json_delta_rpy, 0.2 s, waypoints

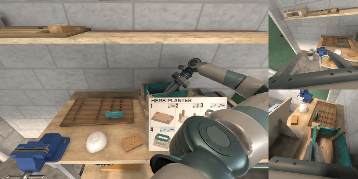R 318 -634 1051, 38 49 -79, 79 -61 0, 11. L 331 327 1397, 76 -34 -55, -42 -91 -2, 128. Base. Head -49 35. Camera 109 -67 1489, 54 -61 -57, -75 -66 0

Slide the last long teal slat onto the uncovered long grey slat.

{"right": {"position": {"x": 0.3, "y": 0.1, "z": -16.2}, "rotation": {"roll": -0.2, "pitch": 0.2, "yaw": 0.0}, "grip": 0.00}, "left": {"position": {"x": -0.2, "y": -0.3, "z": 0.0}, "rotation": {"roll": -0.1, "pitch": 0.0, "yaw": 0.0}}, "base": {"forward": 0.0, "left": -0.1, "turn_left": 0.0}, "head": {"pan": 0.1, "tilt": 0.0}}
